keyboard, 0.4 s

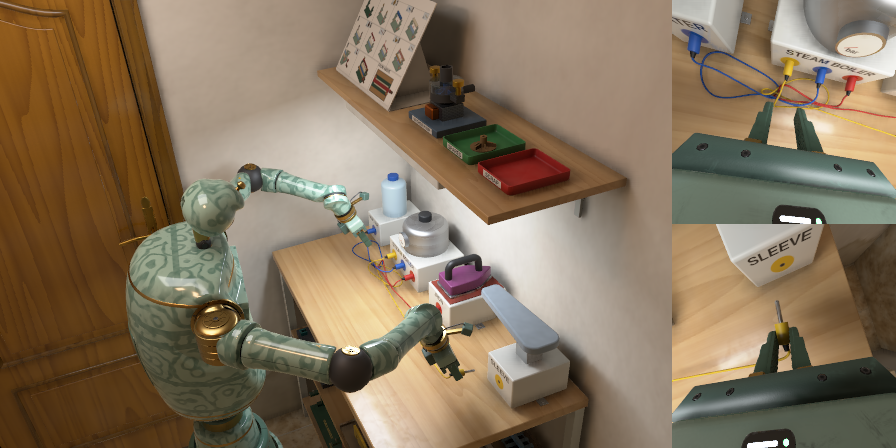R 198 1211 1217, 39 92 7, 18 0 -98, 16. L -9 1169 1807, 41 90 15, 35 0 -94, 30. Base. Camera 2166, -5 52 85, 100 9 0

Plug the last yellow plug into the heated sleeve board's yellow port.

R> d33 f30 s16 q7 x16
